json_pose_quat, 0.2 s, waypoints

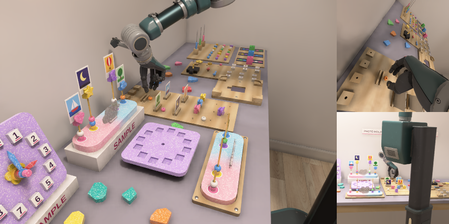R 551 -409 882, 6 7 -100, -69 -72 -9, 24, tips 15 27 124, 23 66 125, 6 66 125, -10 40 66, -21 39 60. Base. Camera 669 381 1255, -20 -83 -52, -97 23 1
{"arm": {"position": [0.551, -0.409, 0.882], "rotation": [0.044, -0.927, 0.372, -0.014], "gripper": 0.024, "thumb": [0.015, 0.027, 0.124], "index": [0.023, 0.066, 0.125], "middle": [0.006, 0.066, 0.125], "ring": [-0.010, 0.040, 0.066], "little": [-0.021, 0.039, 0.060]}, "base": [0.000, 0.000, 0.000]}

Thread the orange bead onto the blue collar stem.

{"arm": {"position": [0.552, -0.410, 0.872], "rotation": [0.042, -0.927, 0.372, -0.017], "index": [0.023, 0.065, 0.125], "ring": [-0.010, 0.041, 0.065], "little": [-0.021, 0.040, 0.060]}}
